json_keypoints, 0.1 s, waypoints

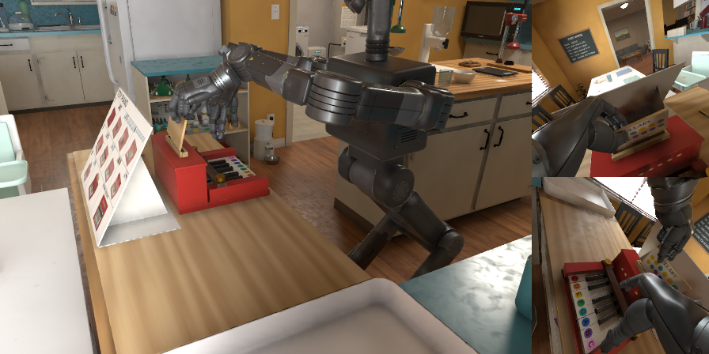R 399 -181 1022, 0 1 -100, 77 64 1, 96, tips 15 -11 123, 24 103 125, 6 104 125, -10 40 66, -22 39 60. L 552 -116 1095, 25 -36 -90, -96 -1 -27, 1, tips 15 -39 124, 24 -55 125, 7 -55 125, -10 -43 56, -22 -41 51. Base. Camera 835 928 1416, -41 -81 -42, -89 45 1
{"right": {"points": [399.1, -181.7, 1141.9, 355.0, -218.4, 1021.6, 443.8, -143.7, 1022.2], "thumb": [15.0, -10.8, 123.1], "index": [23.8, 103.0, 125.2], "middle": [5.9, 104.4, 125.1], "ring": [-10.3, 40.1, 65.9], "little": [-21.6, 39.2, 59.7]}, "left": {"points": [521.3, -72.8, 1202.4, 541.4, -116.4, 1091.9, 561.7, -116.1, 1097.5], "thumb": [14.9, -38.9, 124.2], "index": [24.1, -54.8, 125.4], "middle": [6.8, -55.2, 125.0], "ring": [-9.9, -43.0, 55.6], "little": [-21.7, -41.5, 51.2]}, "base": [0.0, 0.0, 0.000]}

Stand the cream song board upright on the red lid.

{"right": {"points": [397.3, -183.3, 1142.0, 353.9, -219.0, 1021.2, 443.2, -145.0, 1022.9], "thumb": [15.0, -10.8, 123.0], "index": [23.1, 105.2, 124.2], "middle": [5.9, 105.1, 125.0], "ring": [-10.4, 40.1, 66.0], "little": [-21.4, 39.2, 59.3]}, "left": {"points": [516.8, -72.0, 1198.6, 538.2, -115.9, 1088.6, 557.5, -115.6, 1094.0], "thumb": [17.0, -53.4, 118.7], "index": [22.3, -47.4, 122.6], "middle": [5.9, -47.3, 121.1], "ring": [-10.0, -43.3, 55.2], "little": [-20.9, -40.5, 52.0]}, "base": [0.0, 0.5, 0.000]}
